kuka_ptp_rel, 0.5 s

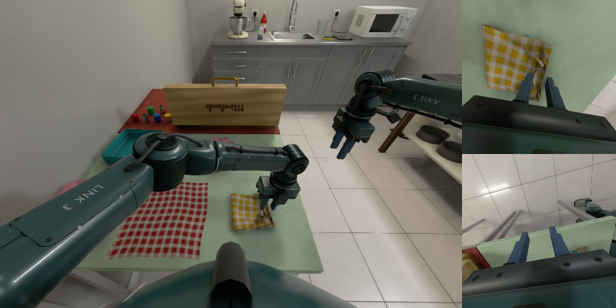R joints 98 51 -105 78 -83 83 -63, 534 -340 970, -1 1 -100, -100 1 1, 40. L joints 78 -16 -106 57 85 -82 80, 420 -120 831, -2 15 -99, 7 -99 -15, 26. Torso joints 415. Base. Head 0 43. Camera 112 0 1348, 73 0 -68, 0 -100 0

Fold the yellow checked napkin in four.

R: PTP_REL {A1 0.08, A2 0.02, A3 0.02, A4 0.01, A5 0.03, A6 0.09, A7 -0.01}
L: PTP_REL {A1 2.17, A2 4.37, A3 2.87, A4 7.38, A5 -0.22, A6 1.94, A7 1.48}
L: GRIP(39.4)
